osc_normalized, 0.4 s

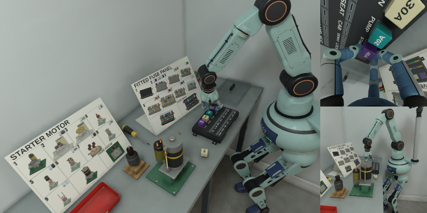R 316 -133 62, -19 -19 -96, 72 -69 -1, 15, tips 0 -33 145, 3 5 145, -6 4 146. Base. Camera 651 717 774, -5 -80 -60, -99 14 -10

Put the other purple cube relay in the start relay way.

[0.000, 0.000, 0.000, 0.000, 0.000, 0.000, 0.81, 0.000, -0.291, 0.112, 0.233, 0.135, 0.234, -0.234, 0.134, 0.236, 0.000, 0.000, 0.000]
